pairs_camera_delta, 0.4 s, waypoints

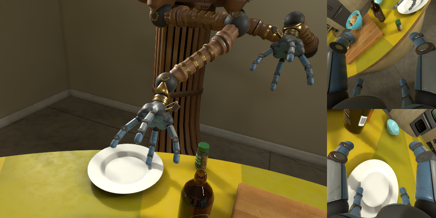R -64 140 817, -27 85 -45, -96 -19 21, 195, tips 0 -110 179, 109 0 179, 0 109 179, -110 0 179. L 470 -140 979, -37 87 -33, -92 -29 26, 195, tips 0 110 179, 110 0 179, 0 -110 179, -110 0 179. Camera 614, 7 -89 -45

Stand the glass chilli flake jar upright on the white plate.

R: position x=+18 y=+2 z=+5 rotation rx=-0.1 ry=+0.5 rz=-0.5 thumb thumb_x=+0 thumb_y=+0 thumb_z=+0 index index_x=+0 index_y=+0 index_z=+0 middle middle_x=+0 middle_y=+0 middle_z=+0 ring ring_x=-8 ring_y=-4 ring_z=-4 | L: position x=+1 y=+0 z=+0 rotation rx=+0.0 ry=+0.0 rz=-0.1
